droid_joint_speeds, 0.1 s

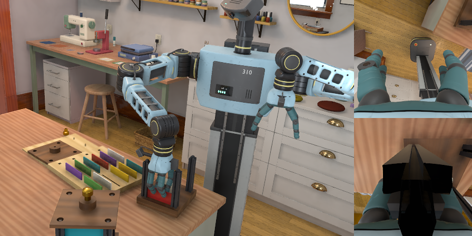R joints 87 31 -99 79 -91 78 58, 539 -144 66, 0 1 -100, -99 16 0, 0, tips 19 -7 131, 19 8 131, -19 8 131, -19 -7 131. L joints 101 53 -77 122 -72 105 -18, 370 170 277, 0 0 -100, 0 -100 0, 112, tips 19 66 131, 19 -66 131, -19 -66 131, -19 66 131. Torso joints 720. Base. Camera 1513 147 712, -90 -24 -36, -28 96 8

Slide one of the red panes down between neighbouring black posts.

[0.00, 0.00, 0.00, 0.00, 0.00, 0.00, 0.00, 0.96, 0.000, -0.026, 0.002, 0.000, 0.018, 0.003, 0.000, 0.028, 0.002, 0.000, -0.026, 0.001, 0.00, 0.00, 0.00, 0.00, 0.00, 0.00, 0.00, 0.00, 0.000, 0.000, 0.000, 0.000, 0.000, 0.000, 0.000, 0.000, 0.000, 0.000, 0.000, 0.000, 0.000, 0.000, 0.000, 0.00]
